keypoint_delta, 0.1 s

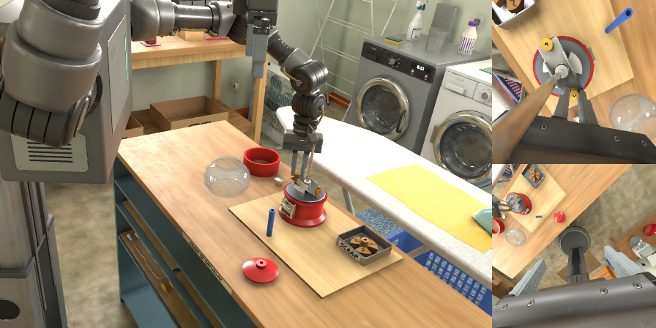R 36 249 823, 0 100 0, 7 0 -100, 110. L 212 696 1226, -2 99 -12, -99 -1 10, 17. Base. Camera 828, 4 49 87, 100 -8 0

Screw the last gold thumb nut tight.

R500500500 L493499500501500478525500523 B500500500
